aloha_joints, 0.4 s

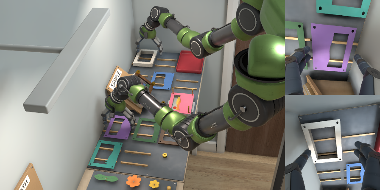R joints 44 42 57 28 -70 135, 605 -654 69, 0 0 -100, -100 2 0, 112, tips 0 -65 145, 12 64 147, -12 64 147. L joints -36 32 67 -24 -67 -140, 623 -118 31, 0 0 -100, 100 2 0, 113, tips 0 66 146, 12 -64 147, -12 -64 147. Torso joints 593. Base. Camera 158 946 1128, 24 -74 -63, -97 -24 -8
[-0.624, 0.567, 1.175, -0.427, -1.177, -2.448, 0.90, 0.000, 0.066, 0.146, 0.012, -0.064, 0.147, -0.012, -0.064, 0.147, 0.761, 0.734, 0.995, 0.483, -1.215, 2.349, 0.89, 0.000, -0.065, 0.145, 0.012, 0.064, 0.147, -0.012, 0.064, 0.147, 0.593, 0.000, 0.000, 0.000]

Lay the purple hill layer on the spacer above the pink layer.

[-0.625, 0.566, 1.177, -0.427, -1.178, -2.449, 0.89, 0.000, 0.065, 0.146, 0.012, -0.064, 0.147, -0.012, -0.065, 0.147, 0.743, 0.809, 0.861, 0.504, -1.165, 2.311, 0.89, 0.000, -0.065, 0.145, 0.012, 0.065, 0.147, -0.012, 0.064, 0.147, 0.593, 0.000, 0.000, 0.000]
